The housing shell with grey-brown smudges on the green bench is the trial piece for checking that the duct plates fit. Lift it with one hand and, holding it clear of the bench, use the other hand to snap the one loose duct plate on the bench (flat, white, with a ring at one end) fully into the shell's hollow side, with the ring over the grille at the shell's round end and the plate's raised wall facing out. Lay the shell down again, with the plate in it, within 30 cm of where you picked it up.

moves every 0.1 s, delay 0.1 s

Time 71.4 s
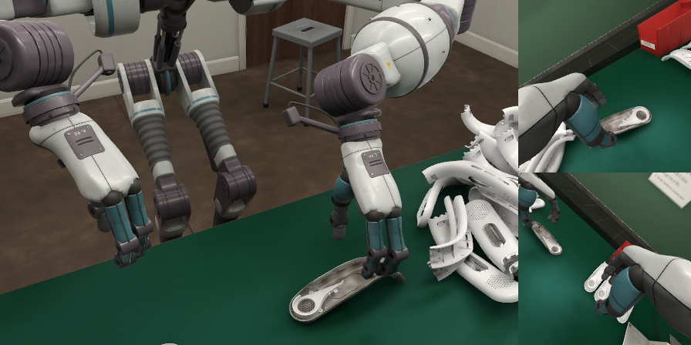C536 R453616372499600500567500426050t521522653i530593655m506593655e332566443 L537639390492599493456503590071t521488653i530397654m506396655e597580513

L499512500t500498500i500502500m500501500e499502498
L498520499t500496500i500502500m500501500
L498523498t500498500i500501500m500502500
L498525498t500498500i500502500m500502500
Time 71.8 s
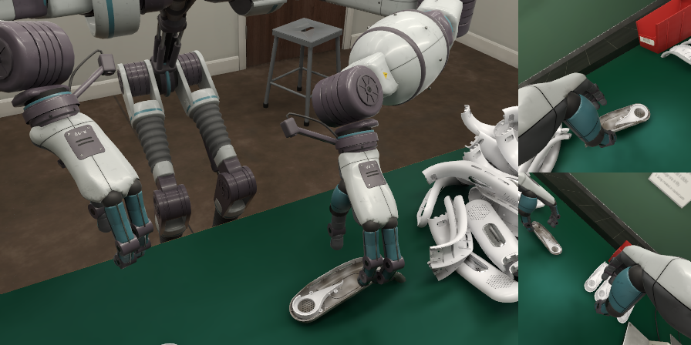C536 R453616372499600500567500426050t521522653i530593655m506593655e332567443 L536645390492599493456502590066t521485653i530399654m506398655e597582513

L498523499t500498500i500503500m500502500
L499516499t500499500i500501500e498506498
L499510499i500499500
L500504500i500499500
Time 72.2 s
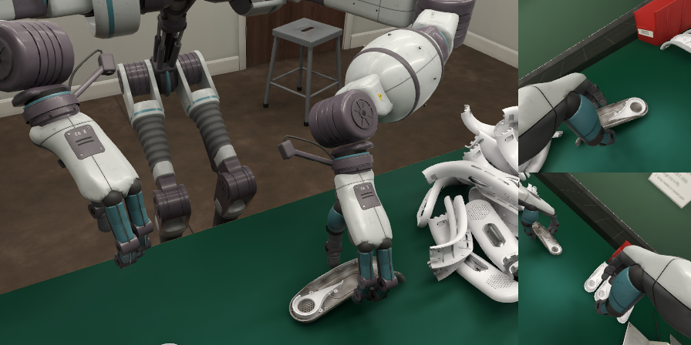C536 R453615372499600500567500426050t521522653i530593655m506593655e332567443 L536654389492599493456503590062t522483653i530402654m506400655e596587512

hold
hold
Lt500499500i500502500m500502500
Lt500495500i500505500m500505500
Lm500505500
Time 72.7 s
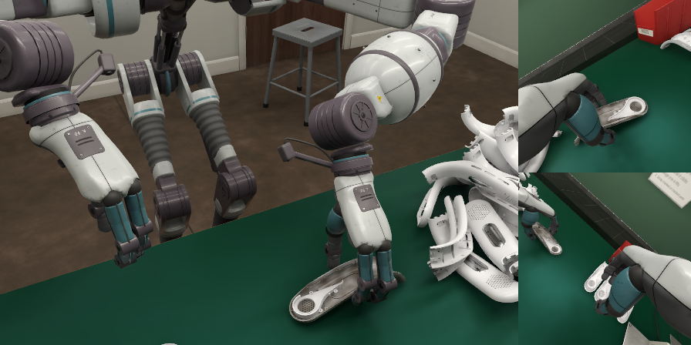C536 R453616372499600500567500426050t521522653i530593655m506593655e332567443 L536654389492599493456503590062t522483653i530401654m506401655e595587512

Lt500496500i500505500m500505500
Lt500496500i500505500m500505500
Lt500496500i500505500m500506500
Lt500501500i500499500m500506500
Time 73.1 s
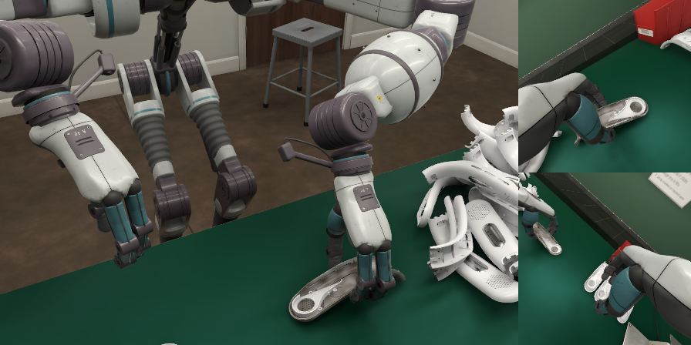C536 R453616372499600500567500426050t521522653i530593655m506593655e332567443 L536654389492599493456503590051t522478653i530407655m506407655e595587512

Lm500506500
Lt500496499i500502499m500500499
Lt500493499i500504500
hold
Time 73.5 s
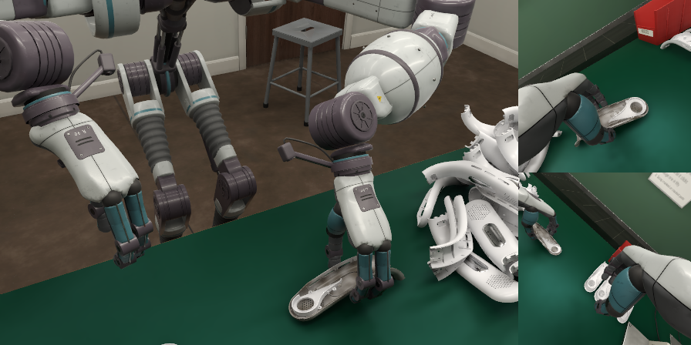C536 R453616372499600500567500426050t521522653i530593655m506593655e332567443 L536654389492599493456503590050t522480654i530407655m506413655e595587512

Lt500496500m500501500
hold
hold
hold
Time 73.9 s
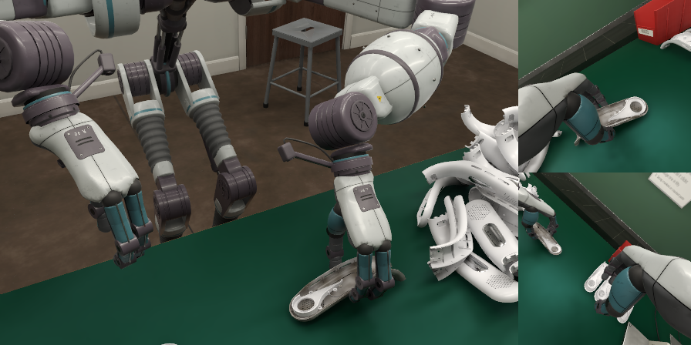C536 R453616372499600500567500426050t521522653i530593655m506593655e332567443 L536654389492599493456503590047t522477653i530408655m506410655e595587512

L499497499500500499500
L497494498
L495490496501502498500
L494488495501505495500
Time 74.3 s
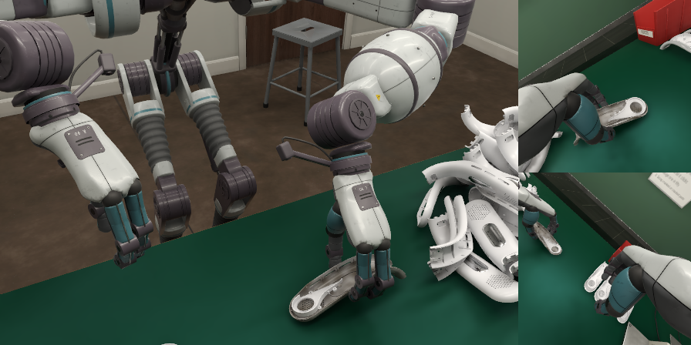C536 R453616372499600500567500426050t521522653i530593655m506593655e332567443 L535653389493600493456503590047t522477653i530408655m506411655e595586511

L493486492502508492500
L492487491503511490500
L492487489503512489500e487481485
L492489490503513488500
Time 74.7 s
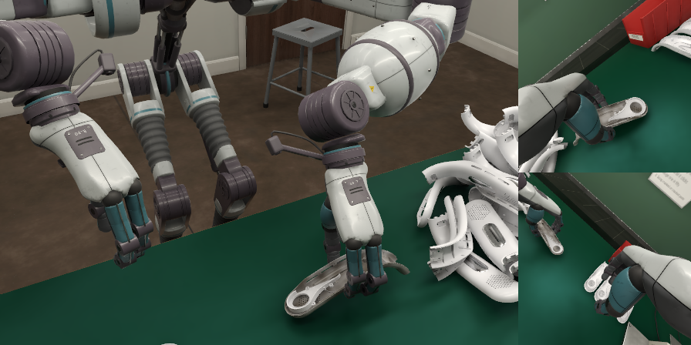C536 R453615372499600500567500426050t521522653i530593655m506593655e332567443 L533648386503600497467504594047t522477653i530408655m506411655e592581506

L492487489503513488500
L492489490503513488500
L492488490503513488500
L492490491503513488500
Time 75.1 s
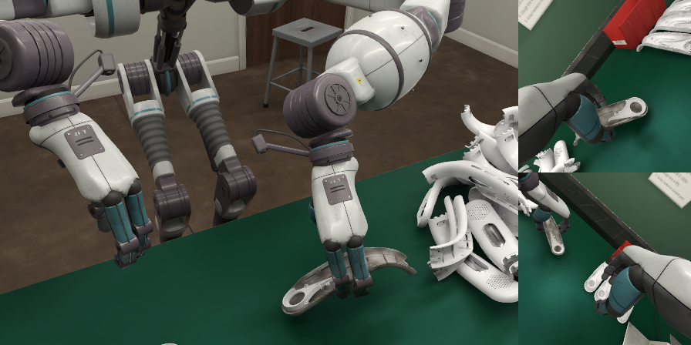C536 R453616372499600500567500426050t521522653i530593655m506593655e332567443 L531643382518598499484504599047t522477653i530408655m506411655e586574500

L490490492502513488500e487483490
L489492494501512488500
L487493496499512488500
L485497499498513487500
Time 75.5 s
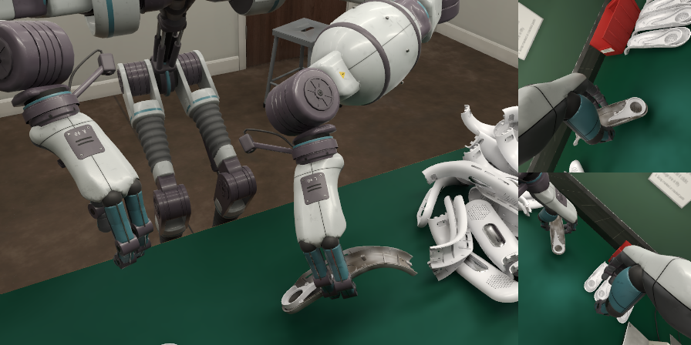C536 R453615372499600500567500426050t521522653i530593655m506593655e332566443 L527638378537593497506501600047t522477653i530408655m506411655e580568495

L485496499497513487500
L485496500496512487500
L485496500496512488500
L486497500497512488500e492490495
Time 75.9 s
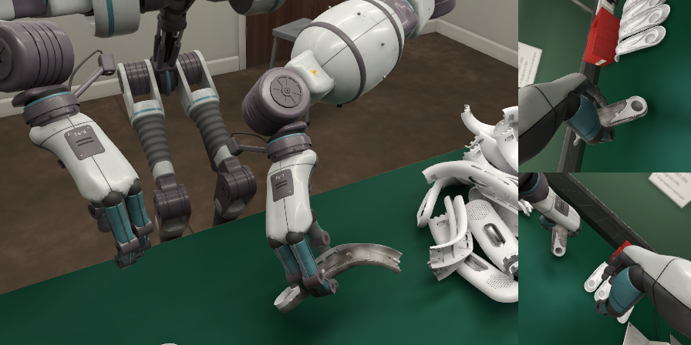C536 R453616372499600500567500426050t521522653i530593655m506593655e332566443 L522636377553583485525502597047t522477653i530408655m506411655e577565493

L486497501497511488500e491488495
L486498502496509488500
L487498503495508488500
L489501505495506489500
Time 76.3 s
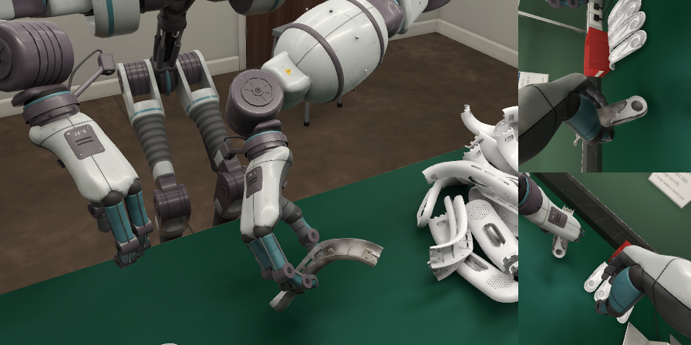C536 R453615372500600500567500426050t521522653i530593655m506593655e332566443 L516634376564572471540501591047t522477653i530408655m506411655e573561491

L489500505494505489500
L489501506495505489500
L490500505495505490500
L491500504495504491500
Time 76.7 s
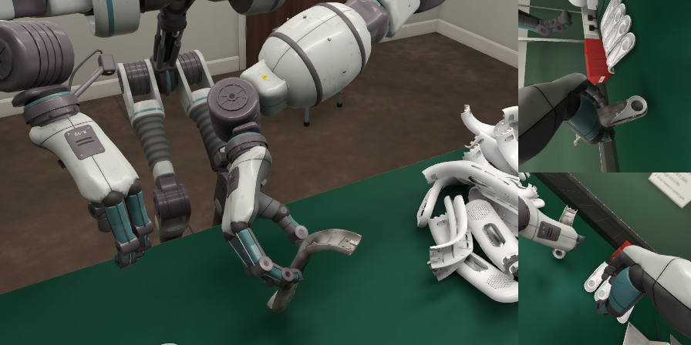C536 R453616372499600500567500426050t521522653i530593655m506593655e332566443 L512634378571559462547501588047t522477653i530408655m506411655e570560489

L493500503496503493500e493495496
L495500502498502495500e495497497
L498500501e498498499
hold
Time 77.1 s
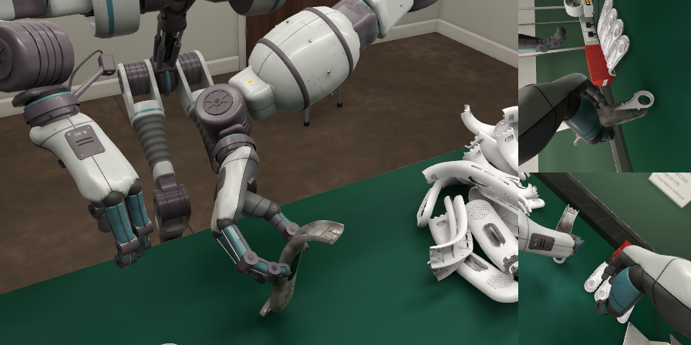C536 R453616372499600500567500426050t521522653i530593655m506593655e332567443 L509633379575547454553500585047t522477653i530408655m506411655e568559487

hold
L500501501500500500500
hold
hold
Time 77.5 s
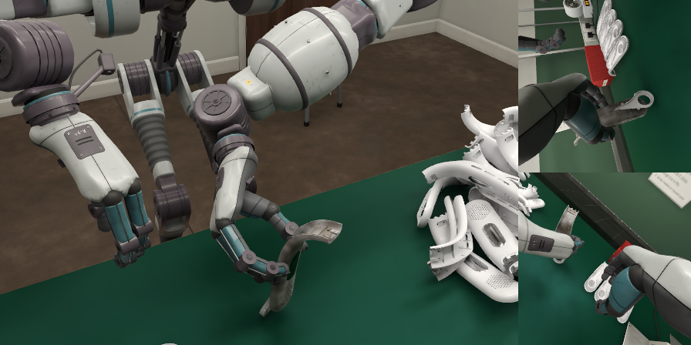C536 R453615372499600500567500426050t521522653i530593655m506593655e332567443 L509633380575547454553500585047t522477653i530408655m506411655e568559487

L502500499
L505500498
L508501497
L511502496
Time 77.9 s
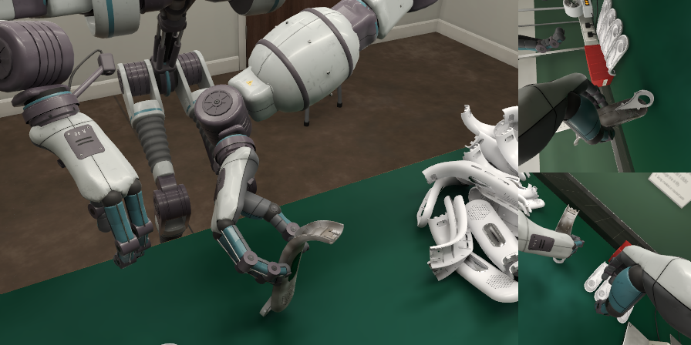C536 R453615372500600500567500426050t521522653i530593655m506593655e332567443 L509634379575547454553499585047t522477653i530408655m506411655e568559488

L514502495
L516501494
L517501493e508499506
L518500493e508499506
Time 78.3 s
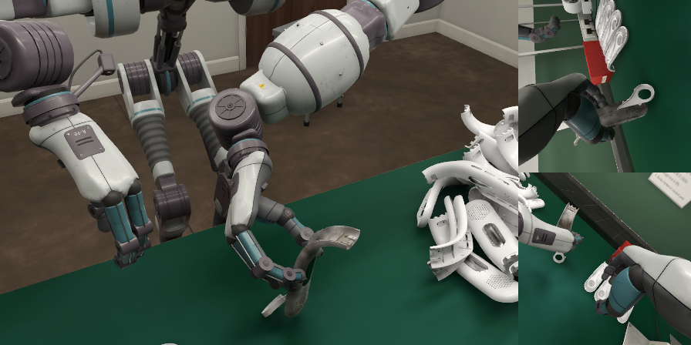C536 R453616372500600500567500426050t521522653i530593655m506593655e332567443 L514634377575547454553499585047t522477653i530408655m506411655e571560489

L518500493e508500506
L518500493e508501506
L518497492e507498506
L519497493e507498506
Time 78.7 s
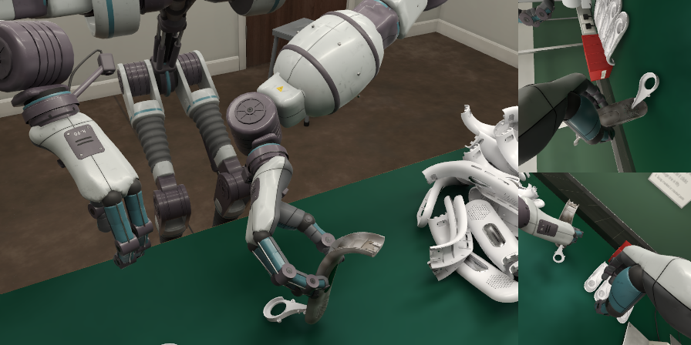C536 R453615372500600500567500426050t521522653i530593655m506593655e332567443 L522634374575547454553499585047t522477653i530408655m506411655e574560492

L519493493e508497507
L517491493e507494507
L513491495
L509492496
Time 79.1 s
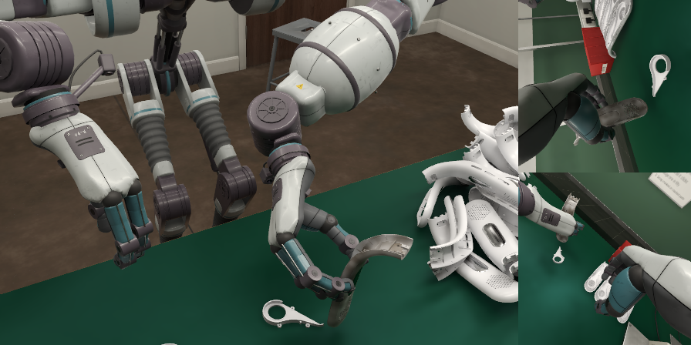C536 R453616372499600500567500426050t521522653i530593655m506593655e332567443 L531632371575547454553499585047t522477653i530408655m506411655e577558494

L505495498
hold
hold
L499500500
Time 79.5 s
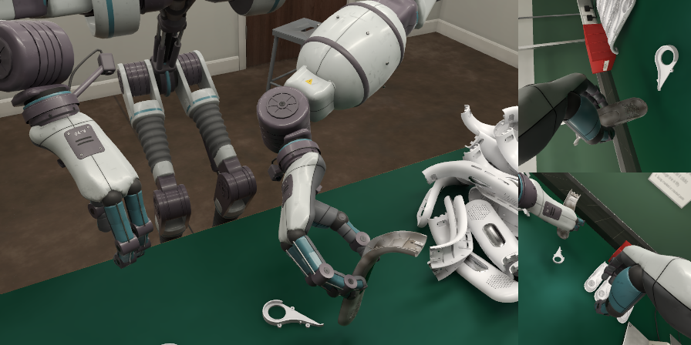C536 R453615372499600500567500426050t521522653i530593655m506593655e332567443 L533630370575547454553500585047t522477653i530408655m506411655e578557496

hold
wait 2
Rt500496501i499505501m500495498
Rt500485502i497517502m501479485
Rt500473500i494527500m502464461
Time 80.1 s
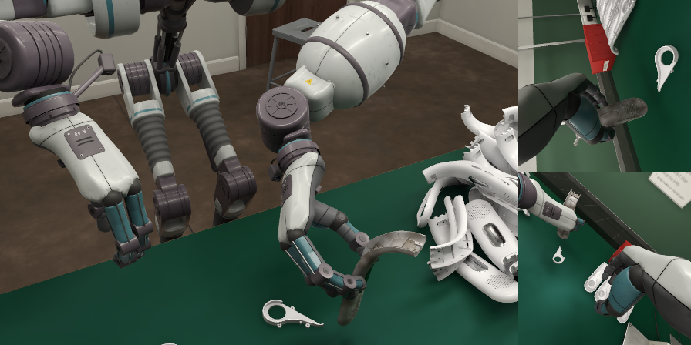C536 R453616372499600500567500426051t521521654i530595655m506592654e332567443 L533630370575547454553500585047t522477653i530408655m506411655e578557495

Rt500471498i493525498m502470450
Rt501479497i495519496m502486459
Rm501497483
Rm500499493
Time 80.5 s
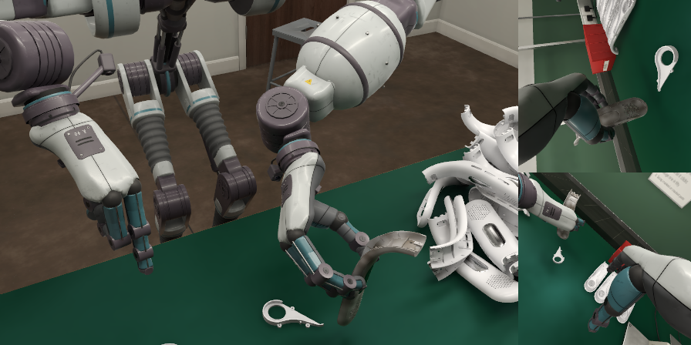C536 R453616372499600500567500426083t521488652i522628653m508555598e332567443 L533630370575547454553500585047t522477653i530408655m506411655e578557495

Rm500500496
Rt500501501i500498501m500500496
Rt500505501i500495501 L500499501500499502500
Rt500508501i500491501 L501497501500498505500
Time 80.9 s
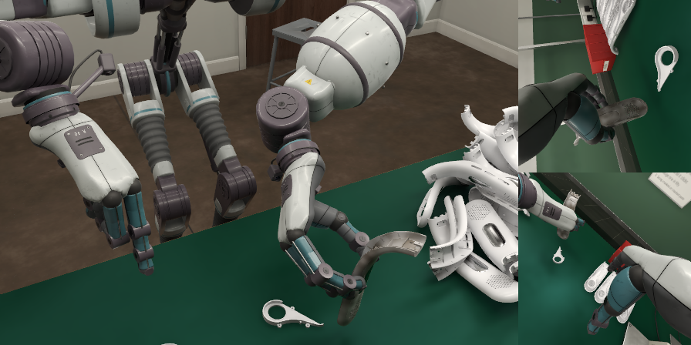C536 R453616372499600500567500426084t522487652i522627654m508554594e332567443 L533630370575547454553500585047t522477653i530408655m506411655e578557495

Rt499511501i499490501 L503494502501496509500
Rt499511500i499490500 L504492504502494511500
Rt500508500i500490500 L504491505502492514500
Ri500490500 L504490505502491515500e506497505
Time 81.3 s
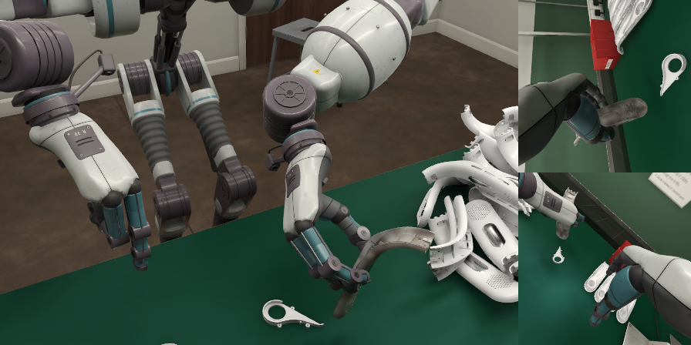C536 R453616372499600500567500426066t521498655i521616655m508554593e332567443 L534628371572556458548504588047t522477653i530408655m506411655e580557497

Rt500502499i500490497 L504490504502491515500e506498506
Rt500505500i501490491 L504490504501491516500e508498507
R501501500t500509500i502490486 L505492505501491516500e509502508
R503502500500502499500t500509498i501496492 L506491505502492515500e508502507
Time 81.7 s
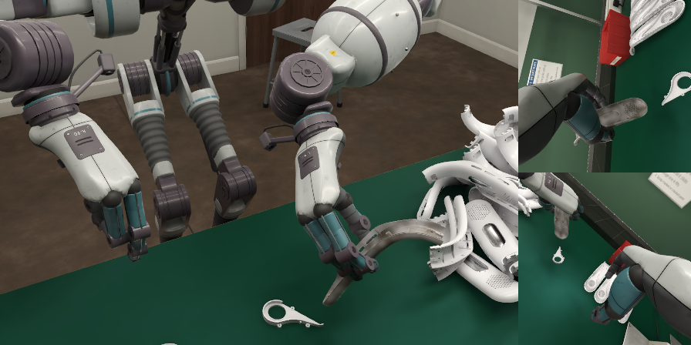C536 R453616372500600500567500426051t522506654i522599648m508554593e332567443 L535624374560574470532513594047t522477653i530408655m506411655e583557500

R508505501500505499500t500510491i501497492 L505493505502492515500e509504508
R514509502500507499500t502511484i501498495 L506494505502491516500e509505508
R521513502500511498500t502511489i500498500 L506496505502491516500e508505507
R527515502500514498500t500513500i502488496m500500497 L506495505502491515500e509504509
